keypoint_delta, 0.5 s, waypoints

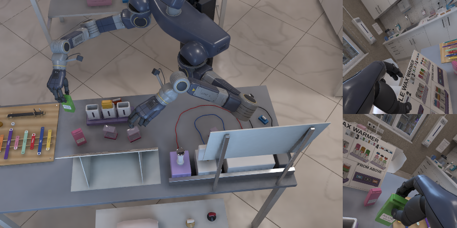R -511 1289 955, 8 95 -29, -23 -27 -94, 22, tips 15 25 124, 24 62 125, 7 62 125, -10 43 56, -22 42 51. L -138 1157 742, -33 94 -7, 75 30 59, 62, tips 15 -8 124, 24 -85 126, 6 -85 125, -10 -40 66, -22 -39 60. Base. Camera 1520, -1 83 56, 100 1 0

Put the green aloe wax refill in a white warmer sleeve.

R588489516508498501528507526t502518495i499491497m499493497r500500500l501499501 L500500500504501502497499497t500501500i500500500m500500500r500500500l500500500 B500500500
